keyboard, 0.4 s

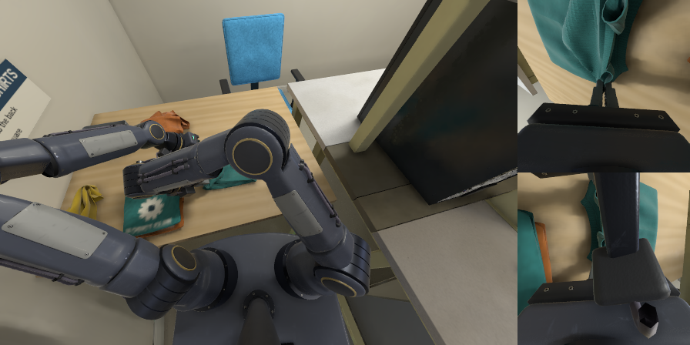R -193 540 295, 37 82 44, 84 -50 22, 4. L -219 540 426, 40 84 37, -84 50 -22, 4. Base. Head -5 58. Camera 586, 0 85 53, 100 0 0

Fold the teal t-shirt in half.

R> z13 L> d1 w1 z13
